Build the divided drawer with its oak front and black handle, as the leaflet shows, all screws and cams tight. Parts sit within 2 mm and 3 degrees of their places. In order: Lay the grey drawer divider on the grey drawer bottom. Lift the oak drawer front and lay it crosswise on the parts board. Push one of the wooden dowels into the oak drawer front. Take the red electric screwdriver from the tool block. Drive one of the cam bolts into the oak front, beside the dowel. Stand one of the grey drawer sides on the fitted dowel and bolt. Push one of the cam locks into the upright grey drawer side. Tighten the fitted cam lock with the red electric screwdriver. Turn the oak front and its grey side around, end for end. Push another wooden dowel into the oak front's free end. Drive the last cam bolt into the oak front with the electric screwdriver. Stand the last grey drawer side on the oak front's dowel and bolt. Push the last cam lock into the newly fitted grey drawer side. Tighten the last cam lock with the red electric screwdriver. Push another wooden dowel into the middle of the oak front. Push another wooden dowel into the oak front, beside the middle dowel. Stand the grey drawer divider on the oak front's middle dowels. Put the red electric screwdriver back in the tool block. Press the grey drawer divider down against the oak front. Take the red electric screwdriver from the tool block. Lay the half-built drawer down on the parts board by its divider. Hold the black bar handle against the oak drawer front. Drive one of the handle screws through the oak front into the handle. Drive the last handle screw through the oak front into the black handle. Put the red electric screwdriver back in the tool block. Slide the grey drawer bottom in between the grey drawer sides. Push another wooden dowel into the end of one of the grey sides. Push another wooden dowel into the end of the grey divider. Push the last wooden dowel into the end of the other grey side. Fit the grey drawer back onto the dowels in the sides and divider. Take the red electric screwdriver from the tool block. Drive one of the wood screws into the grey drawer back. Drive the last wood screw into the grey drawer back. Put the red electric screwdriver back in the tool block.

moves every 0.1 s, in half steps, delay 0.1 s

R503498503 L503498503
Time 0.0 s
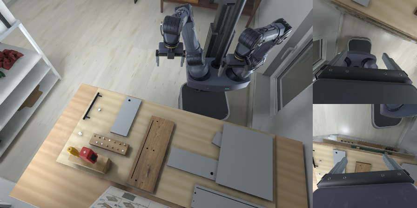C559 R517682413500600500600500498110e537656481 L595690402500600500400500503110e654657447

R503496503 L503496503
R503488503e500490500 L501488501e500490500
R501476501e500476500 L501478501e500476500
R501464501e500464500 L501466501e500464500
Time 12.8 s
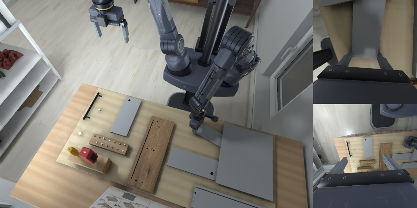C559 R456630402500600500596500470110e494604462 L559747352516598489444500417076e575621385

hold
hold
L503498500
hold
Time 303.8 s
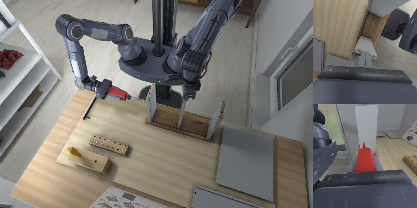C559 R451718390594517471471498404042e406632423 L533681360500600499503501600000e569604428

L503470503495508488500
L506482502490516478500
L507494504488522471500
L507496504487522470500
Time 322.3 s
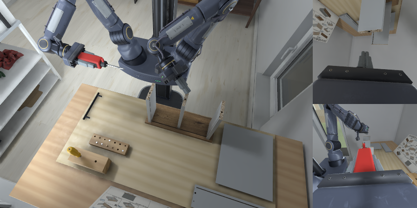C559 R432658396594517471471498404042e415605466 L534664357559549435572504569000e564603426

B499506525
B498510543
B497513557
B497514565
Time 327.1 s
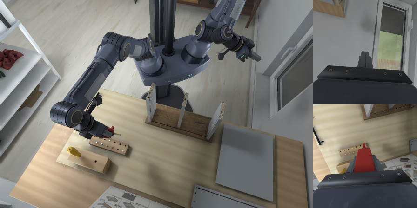C559 R446681318520597511589487456042e462625385 L621664404586549486514504599000e602603477

R430514443472484523500e499518483
R433514446473486521500
R439516448476486521500
R452522460481490518500
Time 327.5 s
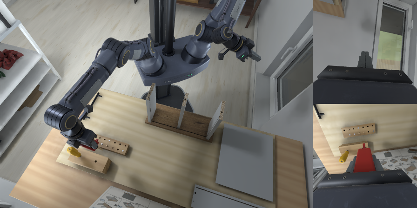C559 R431684306503600495594495467042e461629381 L621664404586549486514504599000e602603477

R469528475487494512500
R484534488492496506500
R494536498
R500524503
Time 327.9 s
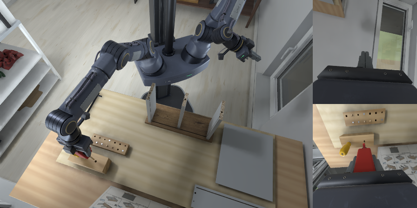C559 R425692301496599487596500471042e460631380 L621664404586549486514504599000e602603477

hold
hold
hold
hold
hold
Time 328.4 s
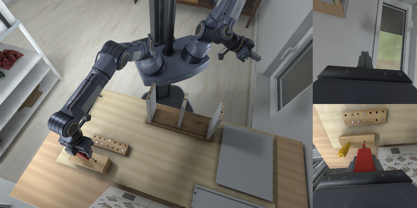C559 R425694301496599487596500471042e460631380 L621664404586549486514504599000e602603477

hold
R503494503
R504494504
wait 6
R503502503
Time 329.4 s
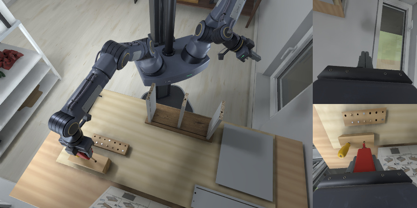C559 R425694301496599487596500471042e461631380 L621664404586549486514504599000e602603477

R504510501
R503514500
R501514501
R500514503
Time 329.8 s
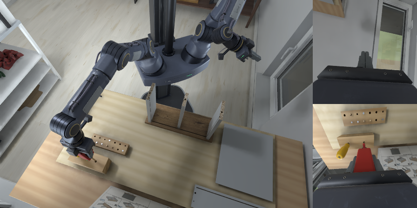C559 R425696301496599487596500471042e461631380 L621664404586549486514504599000e602603477

R502512504
hold
hold
hold
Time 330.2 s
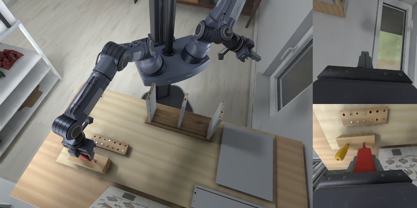C559 R425699301496599487596500471042e461632379 L621664404586549486514504599000e602603477

R502518504
R502540504
R503552503
R503546503
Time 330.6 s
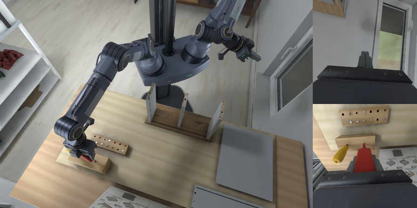C559 R425704301496599487596501471042e461632379 L621664404586549486514504599000e602603477

R503534503
R503524503
R503510503
hold
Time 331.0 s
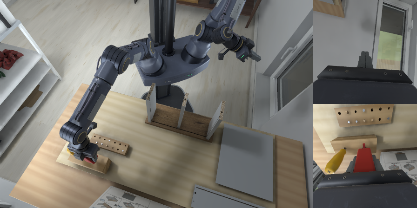C559 R425712301495599487596501471042e461634377 L621664404586549486514504599000e602603477

hold
R503500503499500499523
hold
hold
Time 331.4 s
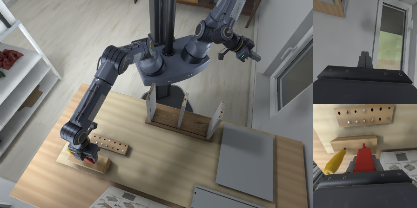C559 R425712301495599487596501471042e461634377 L621664404586549486514504599000e602603477

hold
hold
hold
hold
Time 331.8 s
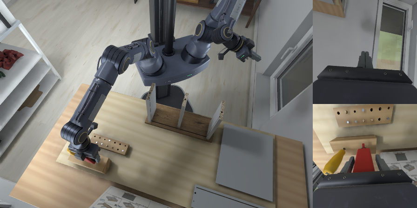C559 R426713301496599487596500471065e461634377 L621664404586549486514504599000e602603477

hold
hold
hold
R500488503 L491500498500500506500
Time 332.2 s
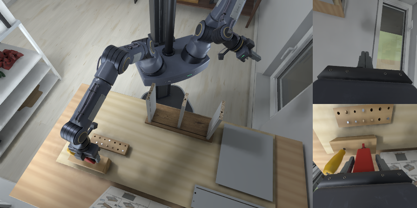C559 R426713301496599487596500471065e461634377 L621664404586549486514504599000e602603477

R500472503 L480502493501500511500
R500448503 L464506484501500523500
R500430503 L449508476502498531500
R504418504500502500500 L437510471502498537500
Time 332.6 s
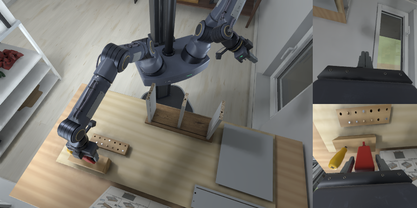C559 R425706301496599487596500471065e461633378 L615665402580558487513504599000e602603476

R510418506501504499460 L432510469504500538500
R525432517505508494460 L433508470502500540500
R543444527508514491460 L432508469502498540500
R565462539510520485500 L433508470502498540500
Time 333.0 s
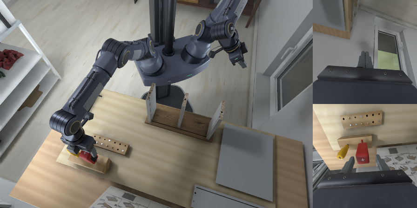C559 R429691303498599489594498467061e461629381 L601667395561578489511505599000e602604469

R581474548514524481460 L433508470504500538500
R590480556516528479461 L432506469502500540500
R592482556516528479500 L430506470502498540500
R592482556517530478500 L430506470502498540500
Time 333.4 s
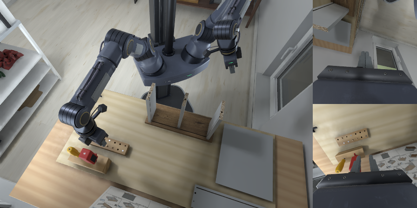C559 R446686312510599497586490450025e465622386 L586668389538592493509504600000e602605462

R591482554517528478500e520474529 L432506469501498538500
R592482553517528478500 L430504467502500540500
R594482554517528478500 L430502470502500540500
R591482551516530479500 L430502470501498538500
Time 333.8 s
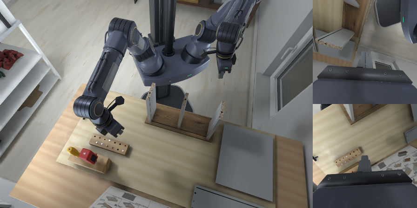C559 R465682322526597505572484432000e469616394 L571669382511599496507504600000e602607454

R592480553517530478500 L429502469502498540500
R591480551517528478500 L429502469502500540500
R591480551516528479500 L432500469502500540500
R591480551516528479500 L432498469502498540500
